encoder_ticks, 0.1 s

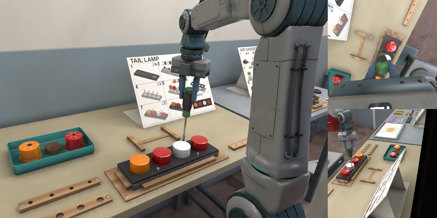R joints 6 3 -12 102 0 74 47, 447 -122 1076, -1 -2 -100, -90 -44 1, 31. Torso joints 430. Base. Camera -117 388 1351, 74 -55 -40, -57 -82 6
2113,2087,1914,3214,2044,2894,2578,31,430,0,0,2048

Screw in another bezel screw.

2104,2089,1902,3220,2050,2886,2914,21,430,0,0,2048
